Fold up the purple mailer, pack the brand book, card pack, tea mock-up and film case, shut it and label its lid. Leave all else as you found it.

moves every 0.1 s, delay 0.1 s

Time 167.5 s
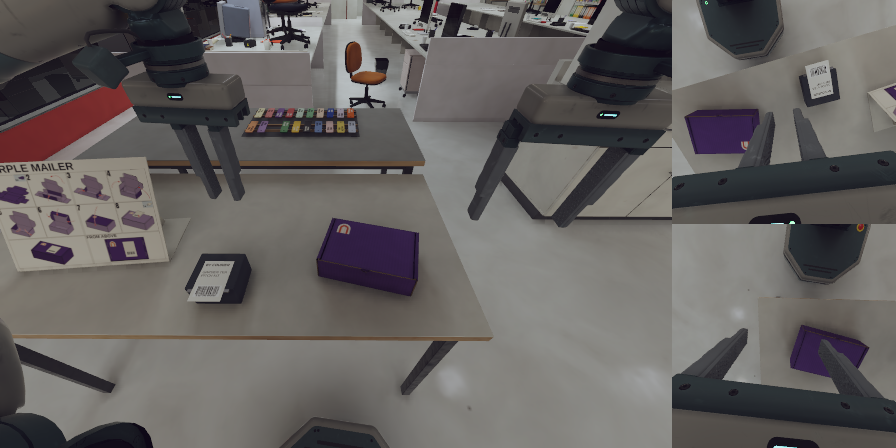C545 R569565315500600500401500511112e644518282 L456565328500600500401500511030e376523314 E507544

hold
L499499498
hold
hold
hold
B497500502
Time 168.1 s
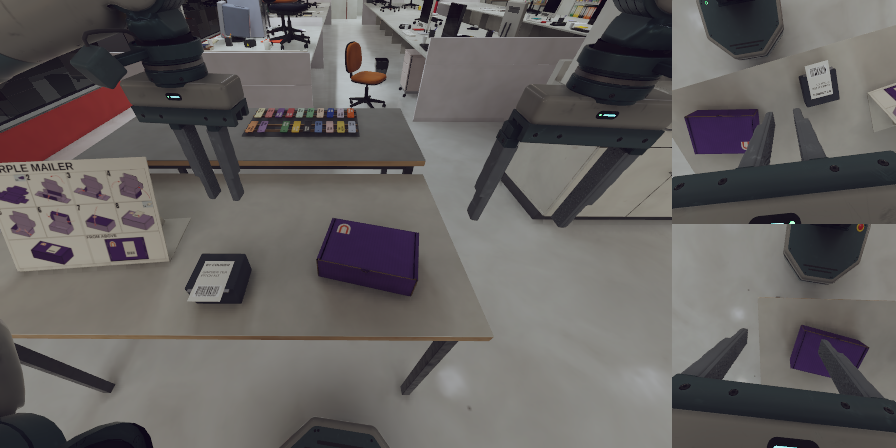C545 R569565315500600500401500511112e644518282 L455565328500600500401500511030e376523313 E507544

B489500507
B478500513
B467501520
B457501527
B448500532
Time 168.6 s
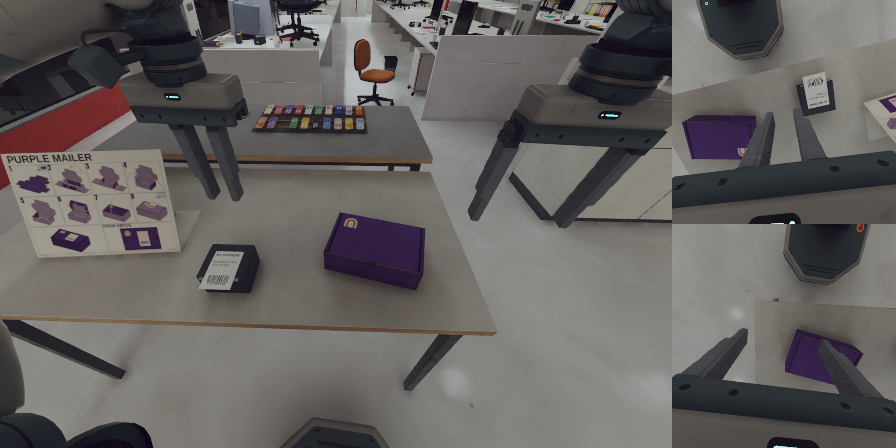C545 R569565314500600500401500511112e643518280 L455565327500600500401500511030e374522308 E507544

B442500536
B438500539
B436499541
B436499541
B438500539
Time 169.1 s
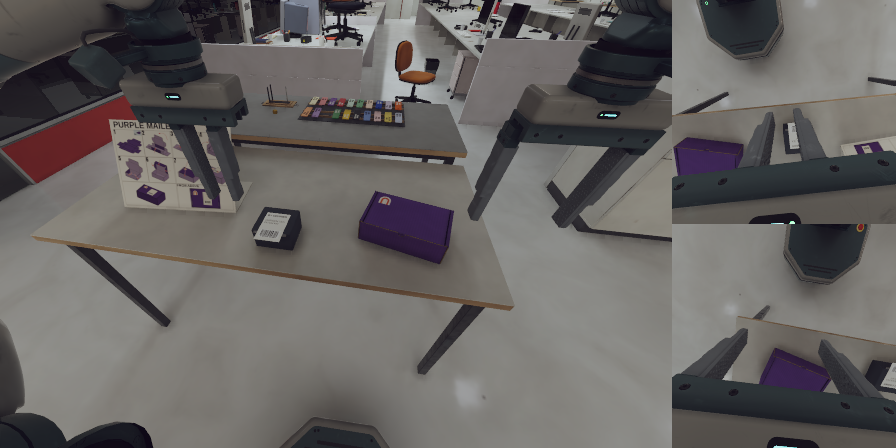C545 R569565315500600500401500511112e645518282 L455565328501600500401500511030e376523313 E507544

B442500536
B448500533
B456500528
B466500521
B477500515
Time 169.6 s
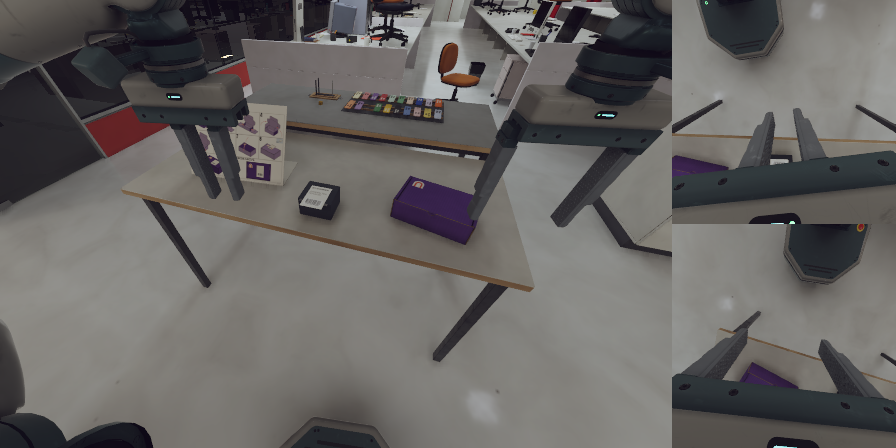C545 R569565316500600500401500511112e645518284 L455565329501600501401501511030e376523314 E507544

B488500508
hold
hold
hold
hold
